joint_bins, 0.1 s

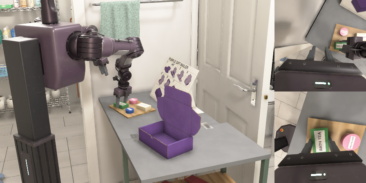R joints 82 0 -118 58 -49 12 70, 541 49 26, 2 22 -97, 99 -12 0, 53. L joints 100 43 -106 100 -70 -10 135, 558 192 206, 32 1 -95, -17 -98 -6, 32. Torso joints 808. Base. Camera -806 -1172 716, 74 60 -32, 62 -79 -4

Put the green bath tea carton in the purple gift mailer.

131 130 130 132 126 127 129 100 128 128 128 128 128 128 128 73 128 128 128 128
